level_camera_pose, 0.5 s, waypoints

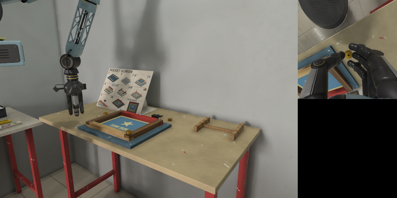R -412 354 1147, 0 100 1, -35 -1 94, 20, tips 0 -19 175, 30 12 176, 0 24 179, -30 11 176. Camera 433, -1 25 97, 100 2 0
R397588537500600501465499594020t500500500i500500500m500500500r500500500

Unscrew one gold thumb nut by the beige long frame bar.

R397600539500600502465498594005t500505498m500491497r500501500
